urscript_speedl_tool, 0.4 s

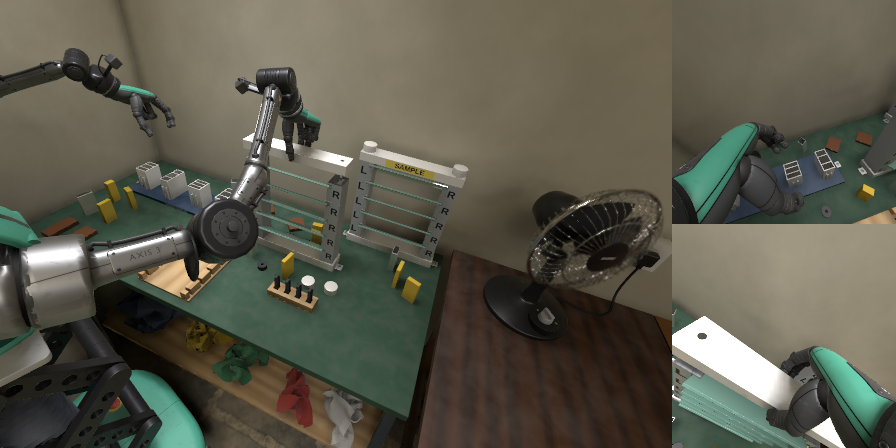R -63 375 772, 5 100 -1, 40 -1 91, 46, tips 16 16 124, 25 76 125, 7 77 125, -10 43 56, -22 42 51. L -477 403 904, 42 89 -15, -34 0 -94, 65, tips 15 -6 124, 24 -86 125, 6 -87 125, -10 -41 66, -22 -39 59. Base. Camera 721, 6 62 78, 99 -10 0

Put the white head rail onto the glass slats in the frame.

speedl(in_tool([-0.001, 0.001, 0.013, 0.01, 0.04, 0.01]), a=5) # right
rq_move(173) # right
set_thumb([-0.004, 0.000, 0.000]) # right
set_index([0.000, 0.000, 0.000]) # right
set_middle([0.000, 0.000, 0.000]) # right
set_ring([0.000, 0.000, 0.000]) # right
set_little([0.000, 0.000, 0.000]) # right
speedl(in_tool([0.000, 0.000, 0.000, 0.00, 0.00, 0.00]), a=5) # left
rq_move(81) # left
set_thumb([0.000, 0.000, 0.000]) # left
set_index([0.000, 0.000, 0.000]) # left
set_middle([0.000, 0.000, 0.000]) # left
set_ring([0.000, 0.000, 0.000]) # left
set_little([0.000, 0.000, 0.000]) # left
set_base([0.000, 0.000, 0.000])
